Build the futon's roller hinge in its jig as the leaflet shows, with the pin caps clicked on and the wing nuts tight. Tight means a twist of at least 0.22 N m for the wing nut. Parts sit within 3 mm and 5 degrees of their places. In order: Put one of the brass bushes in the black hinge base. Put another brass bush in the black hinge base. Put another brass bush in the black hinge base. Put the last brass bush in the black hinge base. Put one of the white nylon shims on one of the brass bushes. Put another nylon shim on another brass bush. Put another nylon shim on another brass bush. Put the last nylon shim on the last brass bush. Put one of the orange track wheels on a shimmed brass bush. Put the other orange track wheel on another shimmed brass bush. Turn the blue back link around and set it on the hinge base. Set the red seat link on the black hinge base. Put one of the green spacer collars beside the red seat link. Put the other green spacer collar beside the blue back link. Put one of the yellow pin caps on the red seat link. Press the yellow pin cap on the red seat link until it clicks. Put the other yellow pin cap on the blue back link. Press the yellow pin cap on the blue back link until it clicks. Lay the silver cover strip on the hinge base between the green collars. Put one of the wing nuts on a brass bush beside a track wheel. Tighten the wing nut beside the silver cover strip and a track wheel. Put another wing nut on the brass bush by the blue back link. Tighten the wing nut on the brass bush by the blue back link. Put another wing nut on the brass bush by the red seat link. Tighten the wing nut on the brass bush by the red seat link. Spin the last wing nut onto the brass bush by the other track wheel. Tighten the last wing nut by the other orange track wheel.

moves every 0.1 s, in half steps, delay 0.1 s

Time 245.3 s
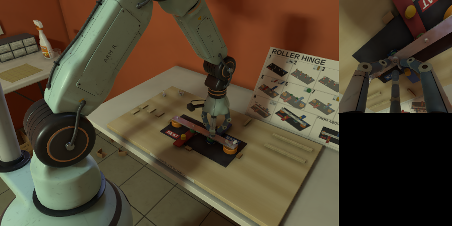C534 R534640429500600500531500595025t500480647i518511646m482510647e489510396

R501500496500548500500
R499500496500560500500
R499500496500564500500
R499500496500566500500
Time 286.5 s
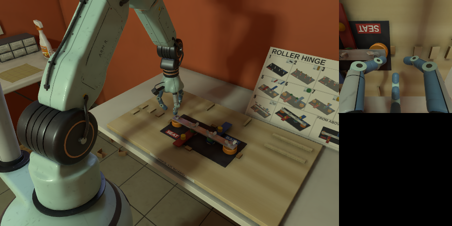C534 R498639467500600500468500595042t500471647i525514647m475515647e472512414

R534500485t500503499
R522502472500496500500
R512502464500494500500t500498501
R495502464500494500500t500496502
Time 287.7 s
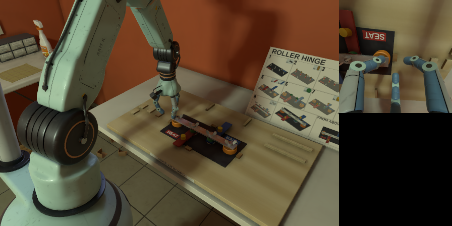C534 R494639463500600500458500591046t500465648i525514647m475515647e470510412

R523500529500496500500t500506498
R534500515500496500500t500507498
R539500500500494500500
R534502485502494498500
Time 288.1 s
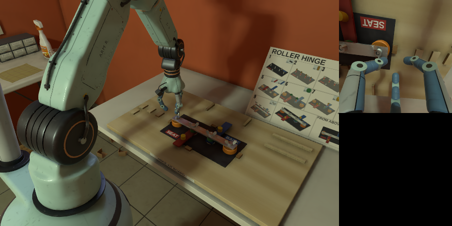C534 R499639466500600500455500589040t500474645i525514647m475515647e473513414

R524502472502494498500
R507502467500496500500t500498501
R495502466500496500500t500496502
R492502478t500495502
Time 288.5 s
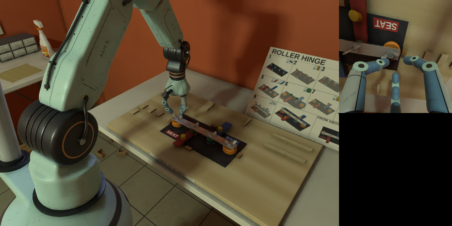C534 R502639460500600501452500588039t500476645i525514647m475515647e474510411

Rt500494502
Rt500494502
Rt500495501
R498502498498498502500t500503501i495497500m505497500
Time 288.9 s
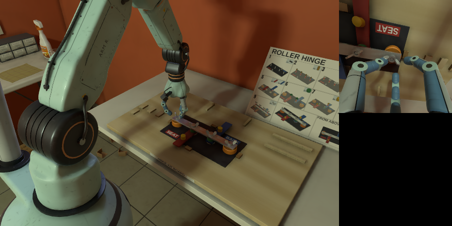C534 R502639459501600501451500587042t500471647i525514647m475515647e474510410

R501502494500494500500t500505500
R504500493500490500500t500506500i495497500m505497500
R504500491500490500500t500504499
R504500493500492500500t500507497i492495496m508495496
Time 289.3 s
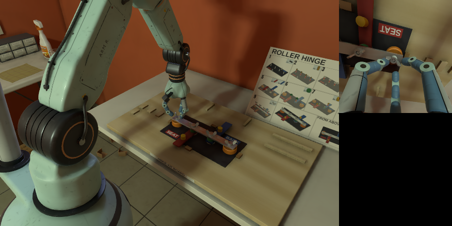C534 R502640458500600500447500585032t500476647i521512647m480512647e474510410

R503500496500494500500t500513495i484491492m516490492
Rt500517492i479488488m521488488
Rt500510496i487493493m512493494
Rt500492504i506504503m490506506
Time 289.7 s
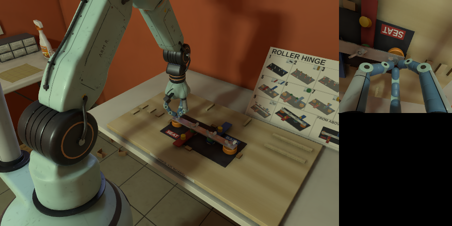C534 R502640457500600500444500583002t500490641i511506643m495503639e475510409

Ri509506505m487508508
Ri510507506m486509508
Rt500496502i504503503m494504503
Ri500501500m498501500
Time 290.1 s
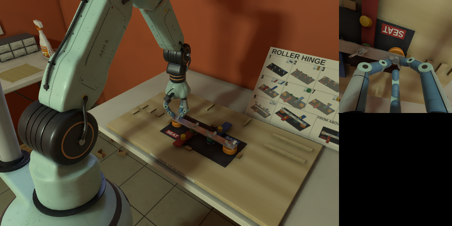C534 R503640457500600500444500583025t500481646i519511648m483510647e475510409

Ri498499498
Ri498499499
R500500500500502500500
R500500498500516500500
R502500498500532500500
R504500499500546500500
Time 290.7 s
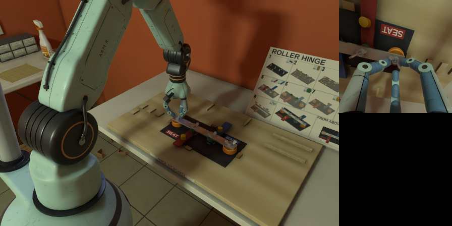C534 R503640457500600500451500587025t500480647i518511647m482510646e475510409

R505500497500558500500
R503500496500566500500
R503500495500566500500
R503500495500564500500
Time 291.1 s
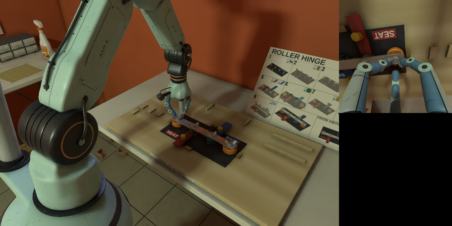C534 R503640456500600500487500599025t500480647i518511647m482510646e475510409

R501500496500564500500
R501500494500566500500i499499499
R501500494502564500500
R499500496502554500500
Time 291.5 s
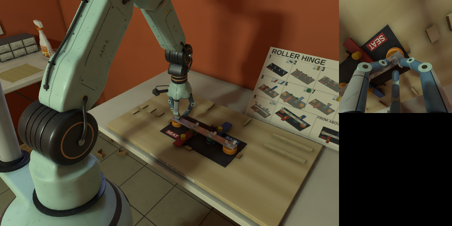C534 R504640455500600500540500591025t500480647i518510647m482510646e475509408

R498500498500544500500i499500500
R498500498500540500500t500499500
R496500497500540500500
R496500497500540500500
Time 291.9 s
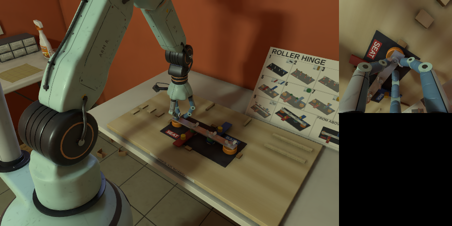C534 R504640454500600500565500576026t500480647i519510647m482510646e475509408

R496500499500538500500i497500499
R496500499500540500500
R496500499500540500500t500499500
R496500499500540500500i496500499
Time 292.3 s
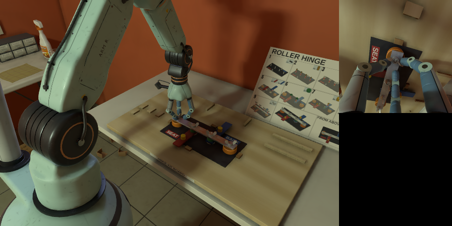C534 R504640453500600500587500550026t500480646i520510647m482510646e475509408

R496500501500538500500
R496502501500530500500i494500498
R495502503500520500500t500497501
R497500504500516500500i491501497
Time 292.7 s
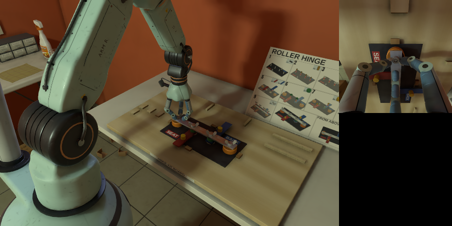C534 R503640453500600500596500528026t500482645i522510648m482510646e475508407

R497500505500514500500t500495502
R497502505500514500500i489501497
R497502505500514500500i489501497
R500500502500498500500t500494502i488501497
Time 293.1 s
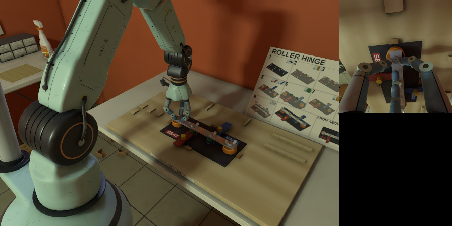C534 R503640452500600500598500520026t500482645i522510647m482510646e475508407

Rt500494503i487501497
Ri487501496
Rt500494502i487501496
Rt500494502i486501496
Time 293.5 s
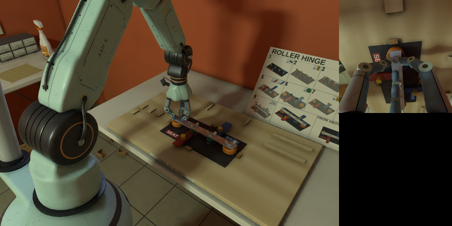C534 R503639453500600500598500521026t500481646i521510647m482510646e475508407

Rt500490502i489503496m497502500
R500502502500482500500t500476501i500509497m487507500
R501502504500458500500t500470500i504512497m485508500
R502498502500464500500t500472499i507513497m488507500
R502494500t500495499i510507500
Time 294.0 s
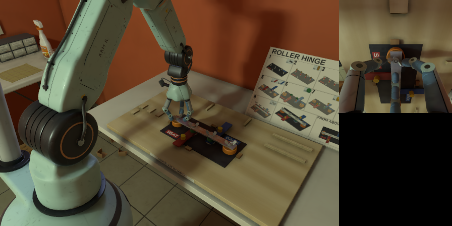C534 R503640453500600500594500535047t500462648i520516645m474515646e475509408

R500480500500496500500t500507500i510500502
R498462500t500511500i507497502
R493434493
R487412485
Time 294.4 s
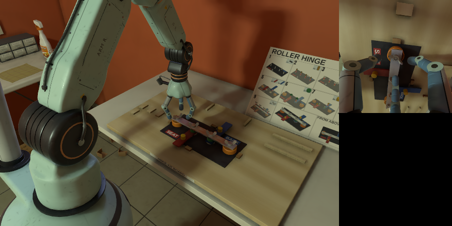C534 R503634453500600500591500542061t500460647i532520646m467519646e472504403

R473408472
R460414457t500501500
R458430455498500500500
R461446459i500499500
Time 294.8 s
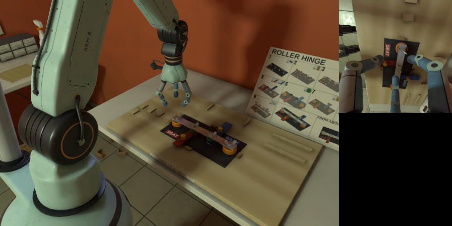C534 R498616447500600501591500542060t500461646i533520646m467519646e464495392

R472464470
R482476480
R492490490
hold
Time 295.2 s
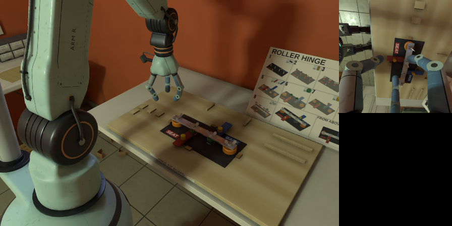C534 R492607440500600500591500542060t500462646i533519646m467519646e458490382

hold
R500500500
hold
hold
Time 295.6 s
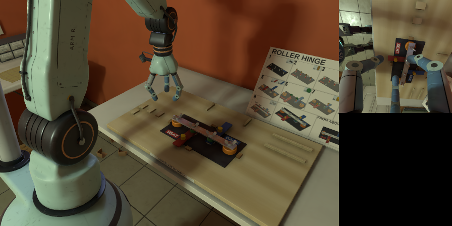C534 R491607440500600500591500542060t500462646i533519646m467519646e457489382

hold
hold
hold
hold
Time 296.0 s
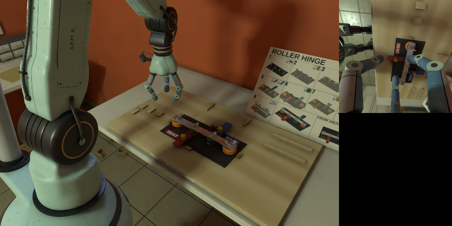C534 R491607440500600500591500542060t500462646i533519646m467519646e457489382

hold
hold
hold
hold
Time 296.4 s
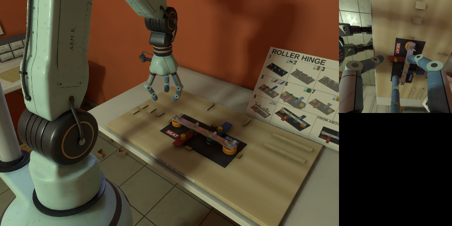C534 R491607440500600500591500542060t500462646i533519646m467519646e457489382

done
